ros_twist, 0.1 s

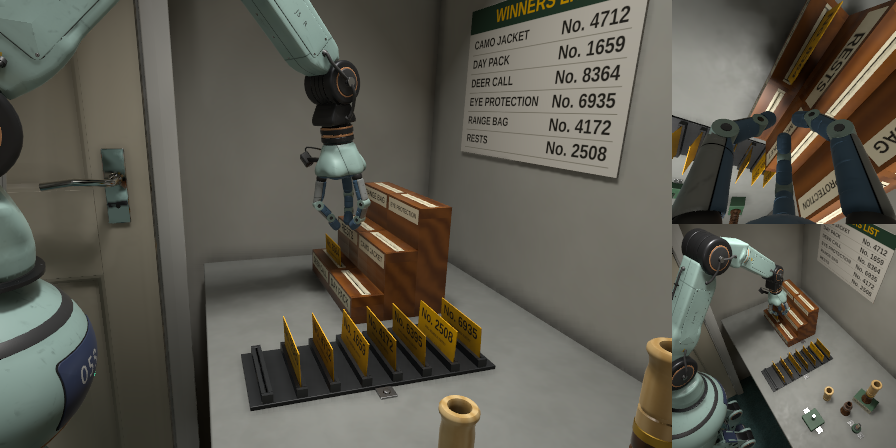R 493 196 155, 13 2 -99, 99 1 13, 22, tips 0 -19 147, 16 9 147, -16 9 146. Base. Camera 232 -591 364, 28 93 -25, 96 -29 2

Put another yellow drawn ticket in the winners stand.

twist: {linear: {x: 0.004, y: -0.241, z: -0.001}, angular: {x: 0.01, y: 0.04, z: -0.04}}
gripper: {position: 0.022}
thumb: {thumb_x: 0.000, thumb_y: 0.000, thumb_z: 0.000}
index: {index_x: 0.000, index_y: 0.000, index_z: 0.000}
middle: {middle_x: 0.000, middle_y: 0.000, middle_z: 0.000}
cmd_vel: {linear: {x: 0.000, y: 0.000}, angular: {z: 0.00}}
